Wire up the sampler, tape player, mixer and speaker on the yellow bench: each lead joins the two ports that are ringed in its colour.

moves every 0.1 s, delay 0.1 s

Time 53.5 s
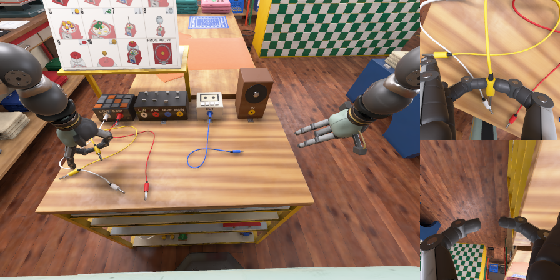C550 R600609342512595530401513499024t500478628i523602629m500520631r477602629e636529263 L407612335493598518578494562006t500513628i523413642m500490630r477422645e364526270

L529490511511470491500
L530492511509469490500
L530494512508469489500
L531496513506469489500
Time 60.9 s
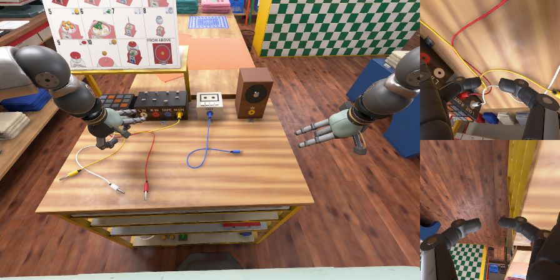C550 R600609342512595530401513499024t500478628i523602629m500520631r477602629e636529263 L413613344494595529457524413024t500522629i523401633m500480631r477397629e365530274

L449503470495467495500e482507468
L452505471494468496500e486509473
L453507471493467497500e489511478
L457509475494469499500i500496496e494505485
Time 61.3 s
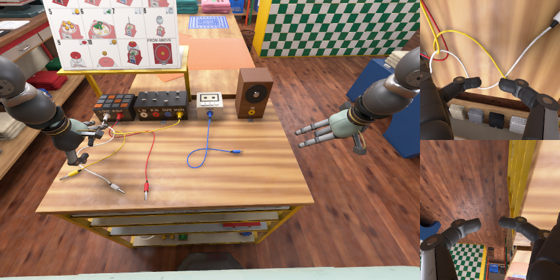C550 R600609342512595530401513499024t500478628i523602629m500520631r477602629e636529264 L391616331489598517506517402024t500522629i523402633m500480631r477397629e358534260

L463512479494471500500e498498492
L475512485496478501500e501496499
L486511492498485502500
L495507496i500496496
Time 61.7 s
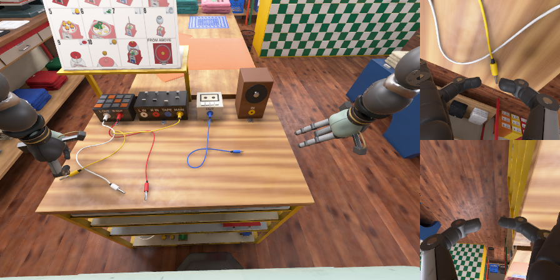C550 R600609342512595530401513499024t500478628i523602629m500520631r477602629e636529264 L379621324485599506540512409024t500522629i523402633m500480631r477397629e357534258

L499502498500498501500
hold
hold
Li500496496
hold
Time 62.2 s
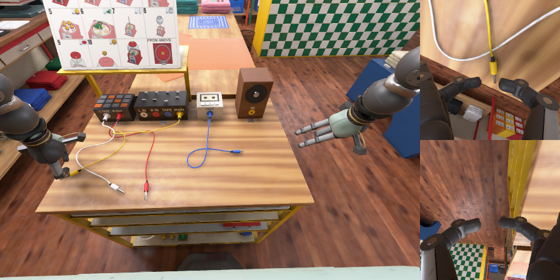C550 R600609342512595530401513499024t500478628i523602629m500520631r477602629e636529263 L379622323484599506541512410024t500522629i523403634m500480631r477397629e357534258

L501499500
L502499500
hold
Li500496496
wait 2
L500511500500501500500
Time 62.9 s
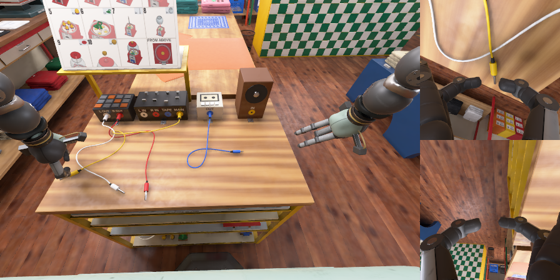C550 R600609342512595530401513499024t500478628i523602629m500520631r477602629e636529263 L379622324484599506541512410024t500522629i523403634m500480631r477397629e357534258

L501523501
L501524501500501500500i500496497
L501519500
L501515499
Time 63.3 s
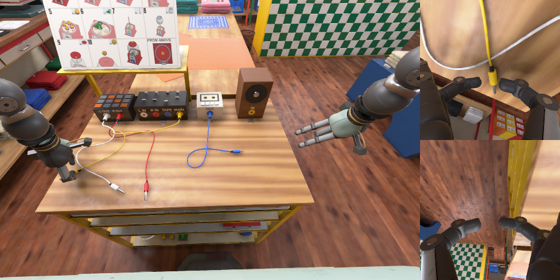C550 R600609342512595530401513499024t500478628i523602629m500520631r477602629e636529263 L380631324484599505540512409024t500522629i523402634m500480631r477397629e358536261

L500512499i500496496
L500507499
Li500496497
hold
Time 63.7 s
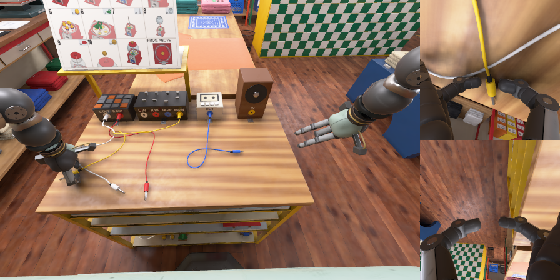C550 R600609342512595530401513499024t500478628i523602629m500520631r477602629e635529264 L380635324484599506540512409023t500521627i523401632m500480631r477397629e357537262

Lt500501502
Lt500500502m500502500
Lt500497502m500505500
hold
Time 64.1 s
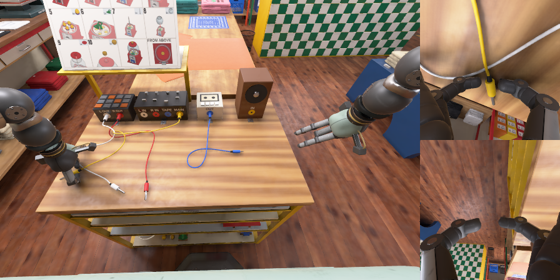C550 R600609342512595530401513499024t500478628i523602629m500520631r477602629e635529264 L380635324484599505540511409022t500521627i523397629m500481631r477397629e357537262

Lt500497501m500505500
Lt500497501m500505500
Lm500505500
Lt500498501m500505500
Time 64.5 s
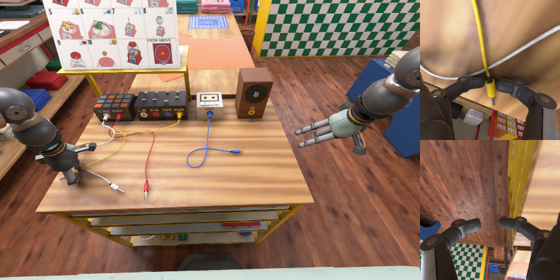C550 R600609342512595530401513499024t500478628i523602629m500520631r477602629e635529264 L380635324484599506540512409013t500517628i523397629m500486631r477397629e357537262

Lt500502502m500501500
Lt500499500i500502502m500504497r500502501
Lt500497499i500506505m500509495r500505504
L499501498t500495498m500512493r500506505
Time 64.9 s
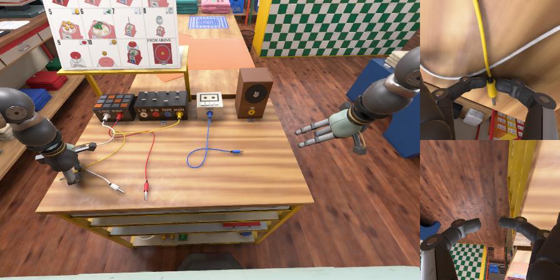C550 R600609342512595530401513499024t500478628i523602629m500520631r477602629e635529264 L380635324484599506540512409011t500517627i523397629m500488630r477399630e357537262

L499497499t500495498i500506505m500510494r500506505
L499492499t500493498i500506505m500511495r500506505
L500485499i500506505r500507505e500493498
L500478498t500492497i500507505r500507504
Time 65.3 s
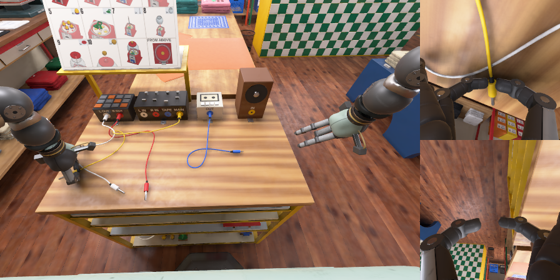C550 R600609342512595530401513499024t500478628i523602629m500520631r477602629e636529263 L380633324484599506540512409008t500516628i523405635m500490630r477405636e358536260

L500472498i500507505m500511494r500507504
L500470499t500492496r500507504
L500471500i500504503r500507504e503485499
L500476499i500502501m500512494r500507504e504480499
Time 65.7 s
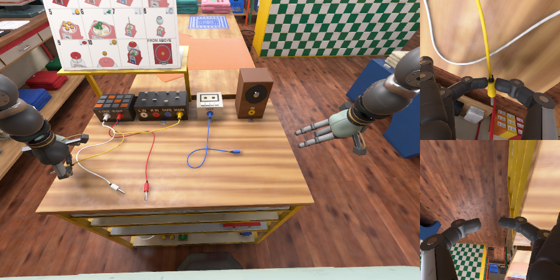C550 R600609342512595530401513499024t500478628i523602629m500520631r477602629e636529264 L380621324484599506540512409008t500515628i523411640m500490630r477414641e357533258

L500481499i500500499r500507504e504483500
L500488498e503489500
L500494499
hold
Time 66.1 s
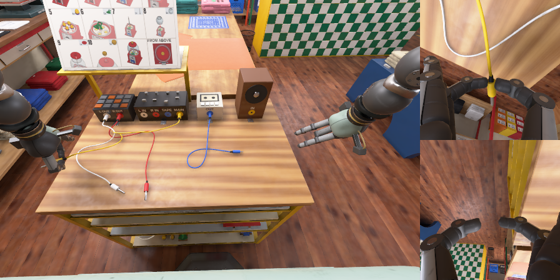C550 R600609342512595530401513499024t500478628i523602629m500520631r477602629e636529264 L380614324484599506540512409007t500515628i523416643m500490631r477421645e358528257

hold
hold
B500496500
B500486501
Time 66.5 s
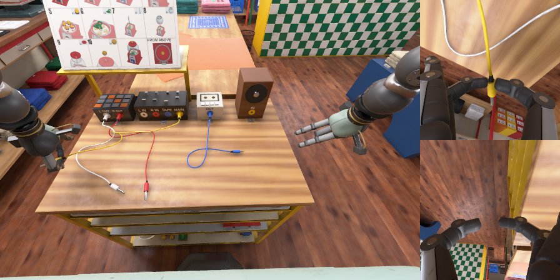C550 R601609342512595530401513499024t500478628i523602629m500520631r477602629e636529263 L380614324484599506540512409007t500515628i523417643m500490631r477422645e359527257

B500471501
B499458502
L506496499 B499449502
B499443502
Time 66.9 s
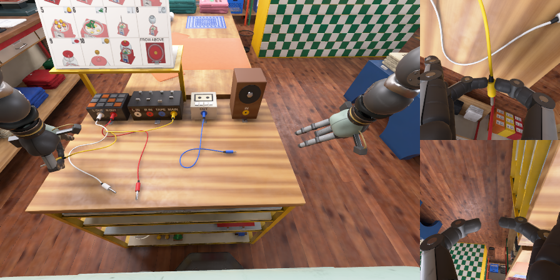C550 R601609342513595530401513499024t500478628i523602629m500520631r477602629e640529263 L380614324484599506540512409007t500515628i523417643m500490631r477422645e363527257

B499443502
B499447502
B500456502
B500470502
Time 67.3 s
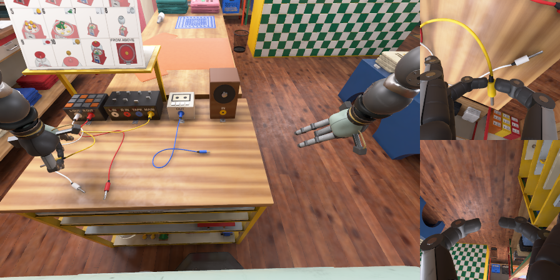C550 R600609342512595530401513499024t500478628i523602629m500520631r477602629e637529264 L379613324484598506540512409007t500515628i523417643m500490631r477422645e360528257

B500484501
hold
hold
hold
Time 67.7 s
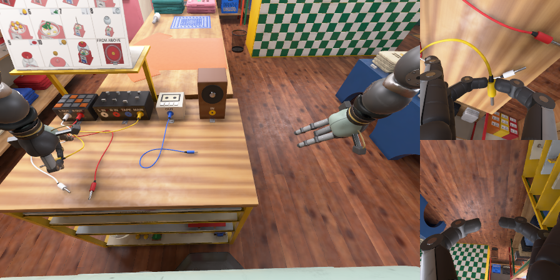C550 R600609342512595530401513499024t500478628i523602629m500520631r477602629e635529264 L379614324484599506540512409007t500515628i523417643m500490631r477422645e357528257

hold
hold
hold
hold
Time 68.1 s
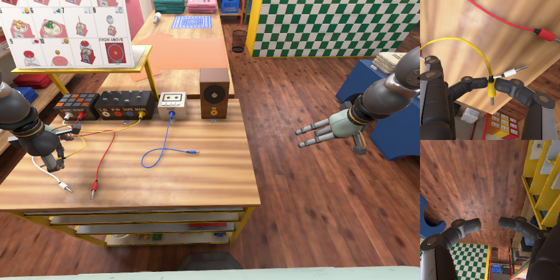C550 R600609342512595530401513499024t500478628i523602629m500520631r477602629e635529263 L379614324484599506540512409007t500515628i523417643m500490631r477422645e358528257

hold
L506494501500506500500t500490494i500494496m500515491r500499499
L516488503501512499500t500485490i500493496m500523484r500498498
L530488507503518499500t500481487m500528478r500498499
